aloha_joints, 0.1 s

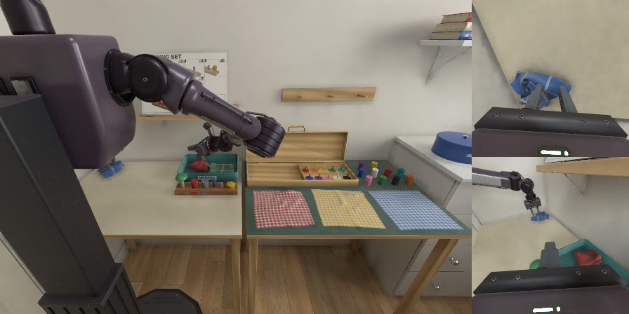R joints -6 61 -22 102 -29 26 29, 460 -185 1034, 43 84 -34, 90 -43 7, 0. L joints 24 18 -13 61 -29 -69 -64, 588 316 870, 19 18 -97, -97 18 -16, 33. Torso joints 906. Base. Camera -451 -429 1482, 88 3 -48, 2 -100 -2
[0.417, 0.323, -0.226, 1.060, -0.512, -1.203, -1.114, 0.30, -0.106, 1.066, -0.377, 1.783, -0.512, 0.452, 0.508, 0.00, 0.906, 0.000, 0.000, 0.000]

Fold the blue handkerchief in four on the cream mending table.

[0.483, 0.311, -0.263, 0.932, -0.481, -1.167, -1.138, 0.30, -0.106, 1.067, -0.377, 1.783, -0.512, 0.452, 0.508, 0.00, 0.906, 0.000, 0.000, 0.000]
